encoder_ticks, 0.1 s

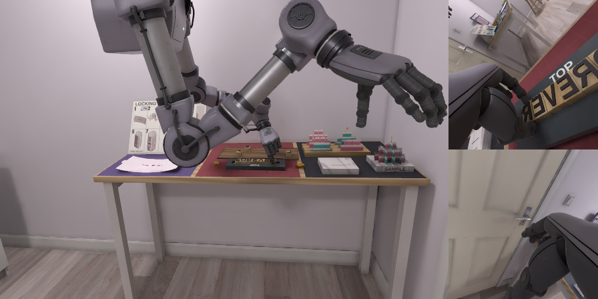R joints 5 0 128 -29 -88 43, 464 -353 354, 32 -3 -95, 60 -76 23, 96, tips 15 -12 123, 26 105 124, 5 106 125, -16 106 122, -40 102 103. L joints 0 33 76 80 -75 -118, 386 382 36, 31 -11 -94, 5 99 -9, 17, tips 15 -24 124, 22 -66 125, 5 -45 63, -12 -43 56, -28 -40 51. Torso joints 697. Base. Camera 178 -827 462, 0 96 -29, 100 -2 -6
2108,2047,3505,1720,1043,2543,96,15,-12,123,26,105,124,5,106,125,-16,106,122,-40,102,103,2046,2419,2910,2964,1199,704,17,15,-24,124,22,-66,125,5,-45,63,-12,-43,56,-28,-40,51,697,0,0,2048

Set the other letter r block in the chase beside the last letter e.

2108,2046,3505,1720,1042,2543,96,15,-12,123,26,105,124,5,106,125,-16,106,122,-40,102,103,2046,2418,2907,2963,1199,700,2,18,-40,120,21,-51,120,5,-44,63,-12,-42,56,-28,-40,51,697,0,0,2048
